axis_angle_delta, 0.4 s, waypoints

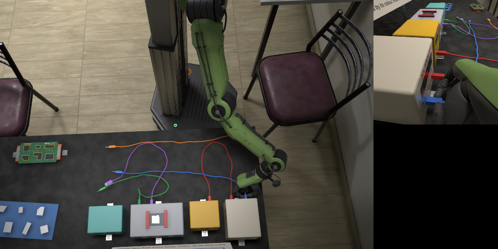R 329 -637 29, 13 -51 -85, -99 -8 -10, 0, tips 13 36 106, 19 57 110, 6 46 62, -10 44 56. Base. Camera 179 -935 1471, -9 36 -93, 98 19 -2

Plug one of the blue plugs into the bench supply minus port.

position: 0.1 0.4 0.3; rotation: -0.30 0.94 -0.15 0.4; gripper: 0.8; thumb: 0.4 -0.8 0.1; index: -0.1 0.8 -0.2; middle: 0.0 -0.2 0.9; ring: 0.0 -0.3 0.8
base: 0.0 0.0 0.0
